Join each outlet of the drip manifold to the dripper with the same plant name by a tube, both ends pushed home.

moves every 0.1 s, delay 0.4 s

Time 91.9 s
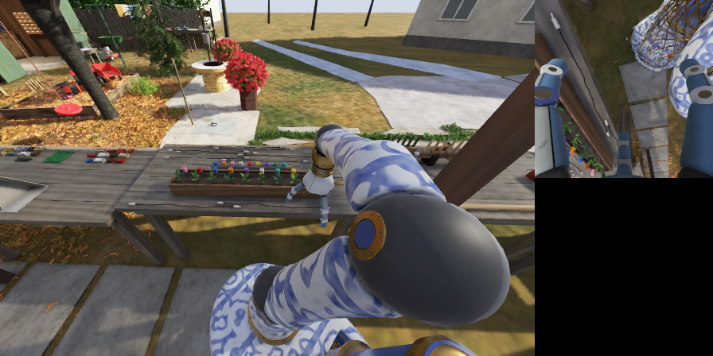C544 R539622343500600499429500430142t500418647i571541647m429541647e531537265 E455544

hold
E508498
E529494
E560489
E593482
E621477
E641473
E651471
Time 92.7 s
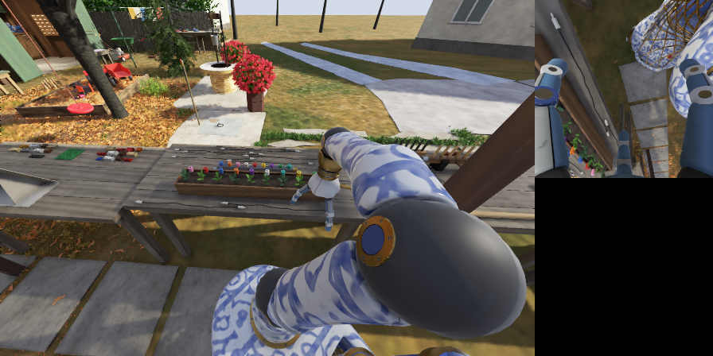C543 R546622340500600499424500435142t500418647i571541647m429541647e534538263 E459543

E649471
E637474
E614478
E584484
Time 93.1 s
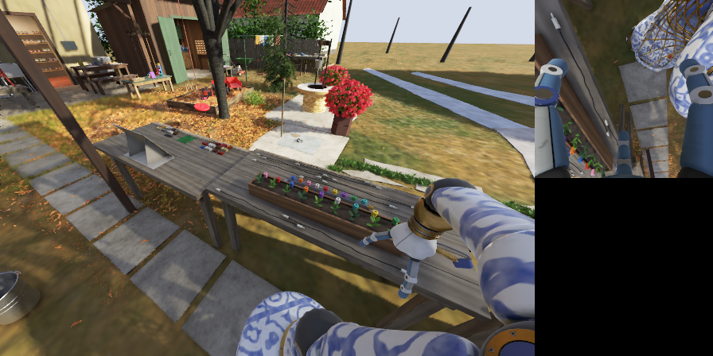C538 R595624302500600499402500480142t500418647i571541647m429541647e546540242 E488538

hold
hold
hold
hold
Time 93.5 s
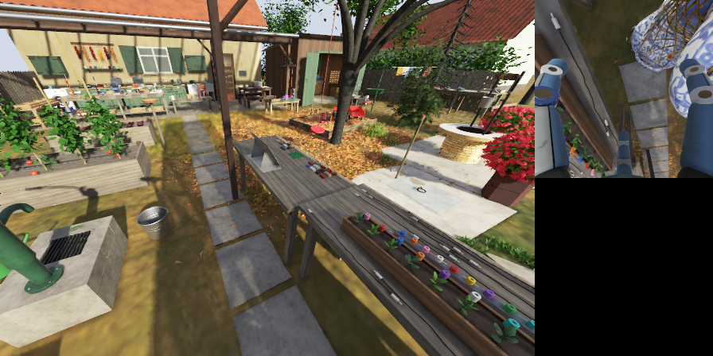C532 R621627239499600499407500536142t500418647i571541647m429541647e547542214 E521531

hold
hold
hold
R500498500t500503500i497499500m503499500
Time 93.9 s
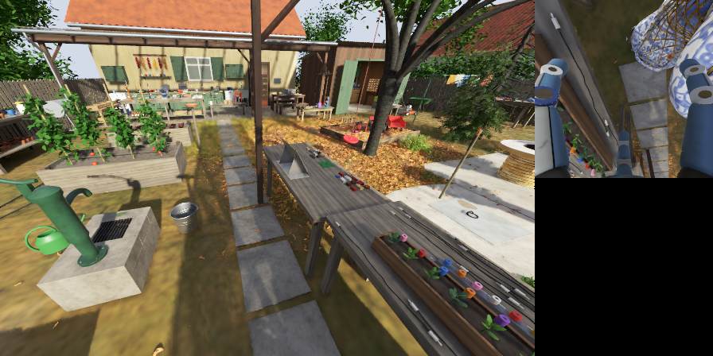C530 R621627224499600499412500547142t500418647i571541647m429541647e545543209 E528530

R500496500t500509500i493496500m507496500
Rt500512500i490494500m510494500
Rt500511500i491494500m509494500
Rt500508500i491495500m509495500
Rt500506500i491495500m509495500
Rt500505500i491495500m509495500
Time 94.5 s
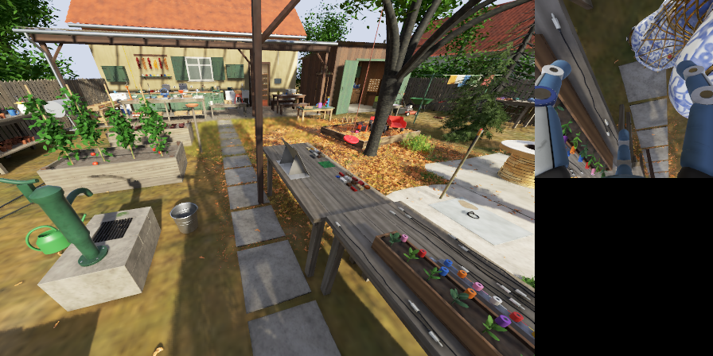C530 R621627224499600499412500547141t500422647i568539647m432539647e545543209 E528530

Rt500505500i491495500m509495500
Rt500506500i491495500m509495500
Rt500507500i491494500m509494500
Rt500508500i490494500m510494500
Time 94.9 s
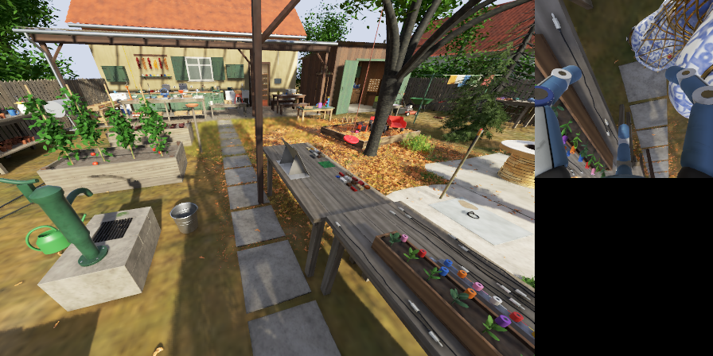C530 R621627224499600499412500547115t500434647i556532647m444532647e545543209 E528530

R500498500t500508500i490494500m510494500
R500492500t500508500i490494500m510494500e500493500
R500485500t500508500i489494500m511494500e500484500
R500478500t500509500i489494500m511494500e500479500
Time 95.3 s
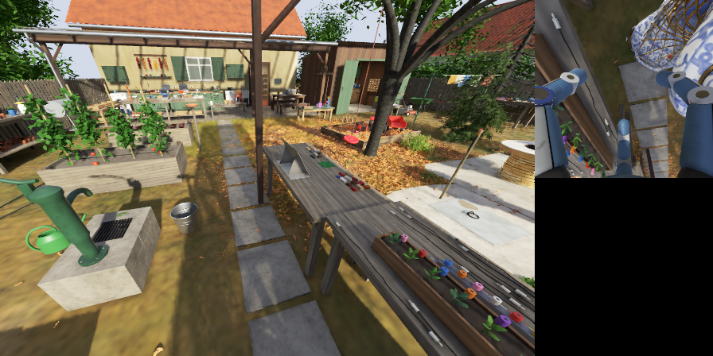C530 R621627224499600499412500547091t500442647i544525647m456525647e545543209 E528530

R500473500t500512500i489494500m511494500e499479499
R500476500t500512500i489494500m511494500e499479499
R500478500t500513499i488493499m512493499e500479500
R500479500t500513499i489494499m511494499e500479500
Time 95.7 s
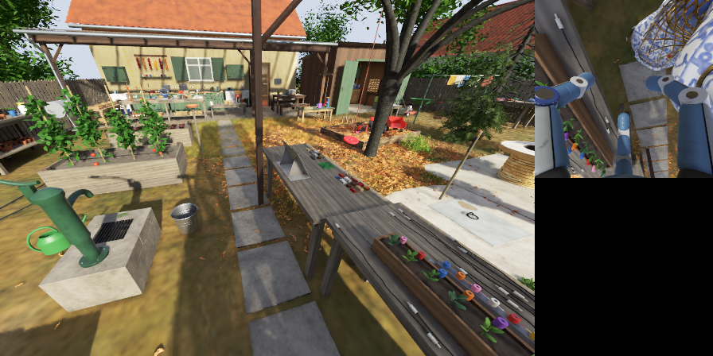C530 R621626224499600499412500547066t500452647i533519647m467519647e545544208 E528530

R500480500t500513500i495497500m505497500e500479500
R500482500t500512500i496498500m504498500e501479501
R500487500t500509500i499500500m501500500e502480502
Rt500510495i484490491m516490491
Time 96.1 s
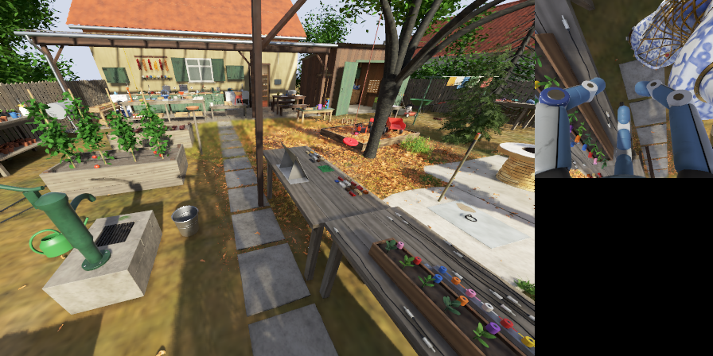C530 R621625224499600499412500547037t500467647i520511647m480511647e544544208 E528530

Rt500502500i499499500m501499500
Rt500507498i492495496m508495496
Rt500495503i507504504m493504504
Rt500499501i503502502m497502502
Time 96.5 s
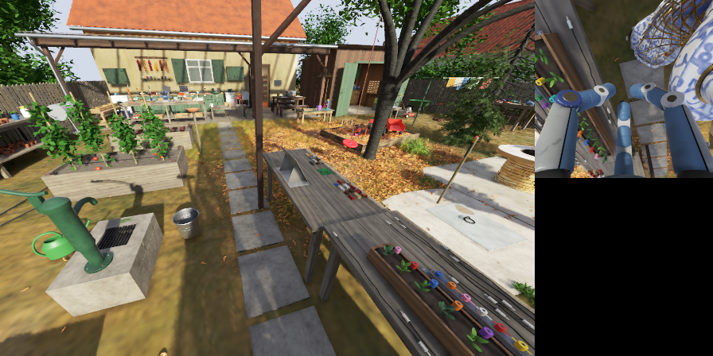C530 R621627224499600500412500547021t500480646i515509647m485509647e545544208 E528530

Rt500498502i506504503m494504503
Ri503502501m497502501 B501502499
B502506498
B503510497
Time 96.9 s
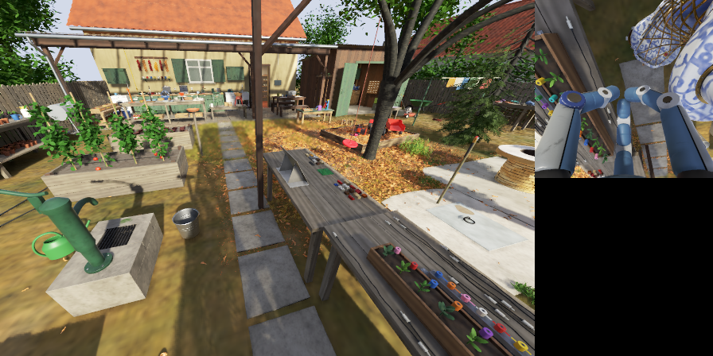C530 R621627224499600499412500547010t500484646i510505645m490505645e545543209 E528530

B504513495
B506516494
B507519493
B508523492
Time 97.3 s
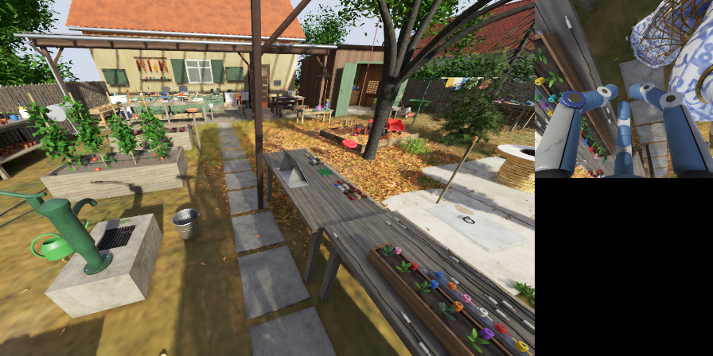C530 R621627224499600500412499547017t500483647i514508646m486508646e544543209 E528530

B510527490
B511530489
B512533488
B513536487
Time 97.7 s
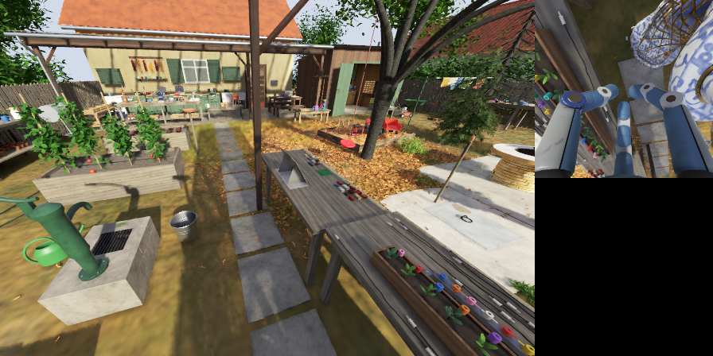C530 R621627224499600499412500547017t500483647i514508646m486508646e545543208 E528530

B514539485
B515542484
B516545484
B517547483
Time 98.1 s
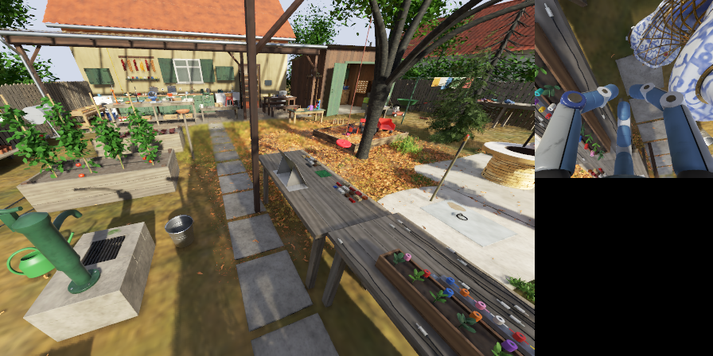C530 R621627224499600500412500547017t500483647i514508646m486508646e546543207 E528530

B519550482
B520553480
B520555480
B521557479
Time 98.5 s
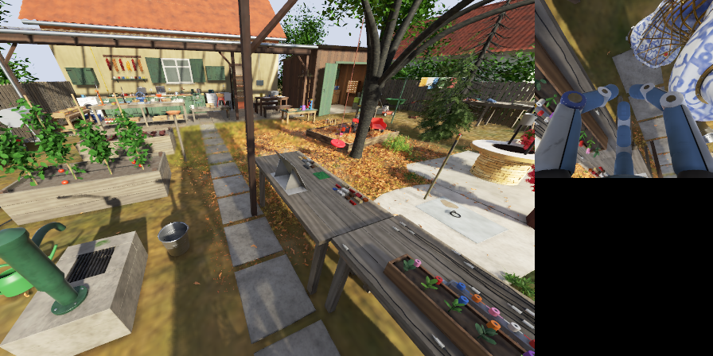C530 R621626224499600500412500547017t500483647i514508646m486508646e547543207 E528530

B522559478
B523562477
B523563477
B524565476
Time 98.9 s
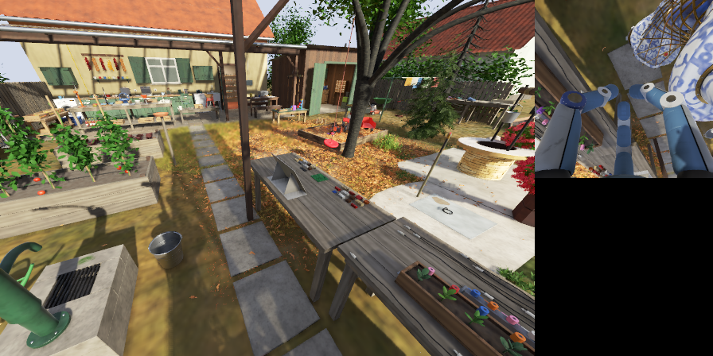C530 R621626224499600499412500547017t500483647i514508646m486508646e545543209 E528530

B524566476
B525567475
B526568475
B526569475
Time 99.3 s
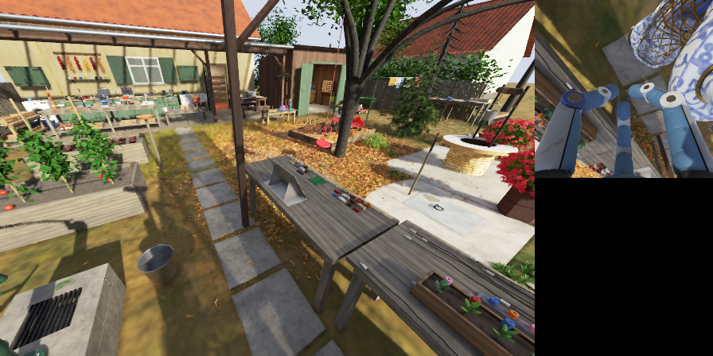C530 R621626224499600499412500547017t500483647i514508646m486508646e547543206 E528530

B526570475
B526571474
B527572473
B527571473
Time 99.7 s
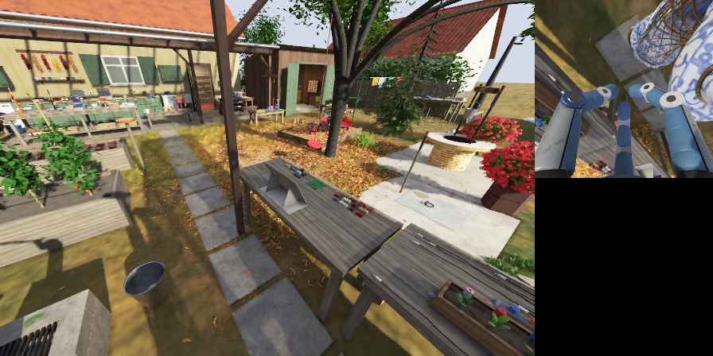C530 R621627224499600500412500547017t500483647i514508646m486508646e547543206 E528530

B527571474
B526571474
B526572474
B526571474
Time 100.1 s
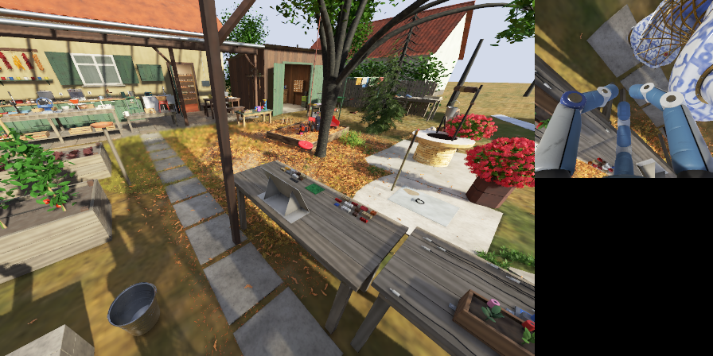C530 R621626224499600500412500547017t500483647i514508646m486508646e548543206 E528530

B527570474
B526569474
B526569475
B525567476
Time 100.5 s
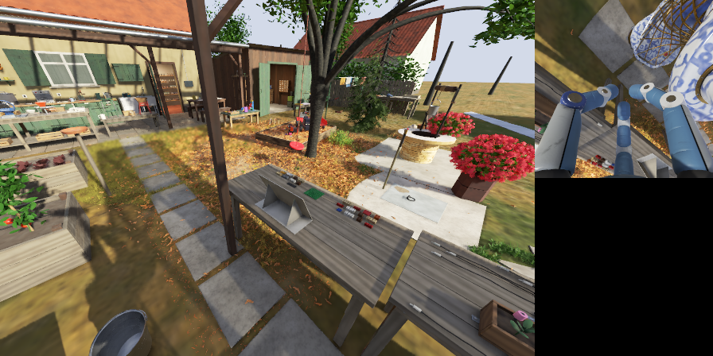C530 R621626224499600500412500547017t500483647i514508646m486508646e548543206 E528530

B525566476
B524565476
B523564476
B522561477
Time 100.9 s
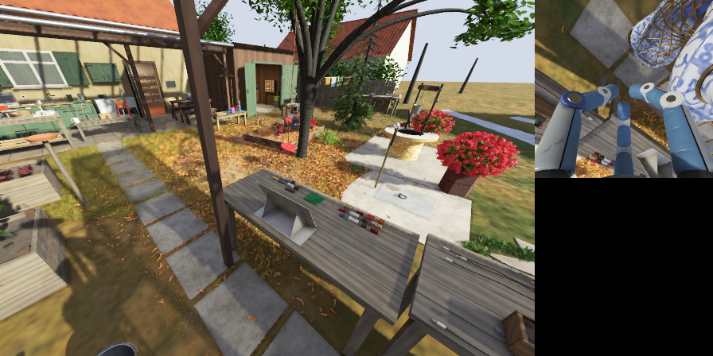C530 R621626224499600499412500547017t500483647i514508646m486508646e545543209 E528530

R501500500 B522559478
B522557479
B521556480
B519553481
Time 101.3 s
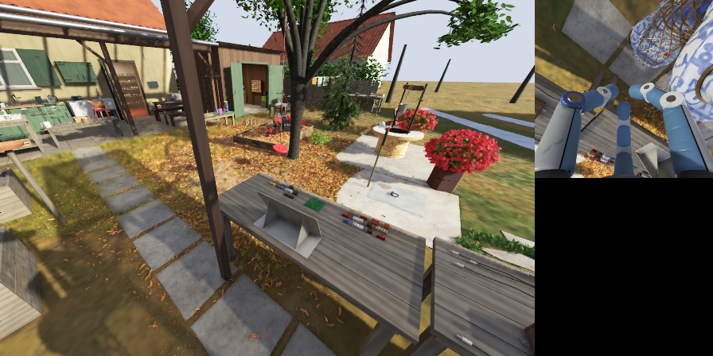C530 R621626224499600499412500547017t500483647i514508646m486508646e547543206 E528530

B518550481
B517548482
B517545484
B516543485
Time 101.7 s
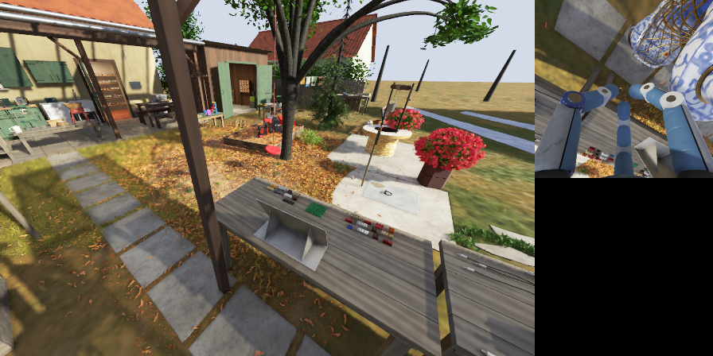C530 R621626224499600499412500547017t500483647i514508646m486508646e547543206 E528530

B514539485
B513537486
B512533488
B511530489
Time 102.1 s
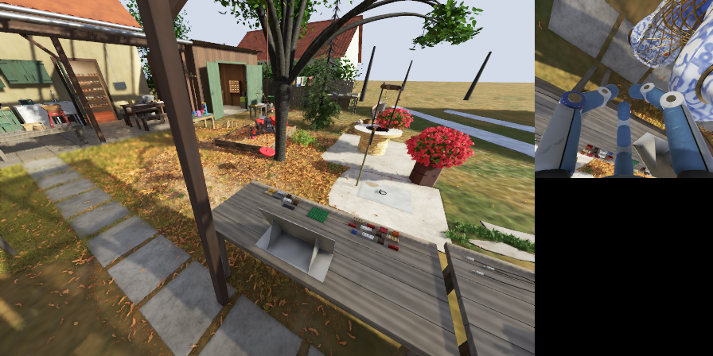C530 R621626224499600499412500547017t500483647i514508646m486508646e547543207 E528530

B510527490
B508524491
B507520493
B506517494
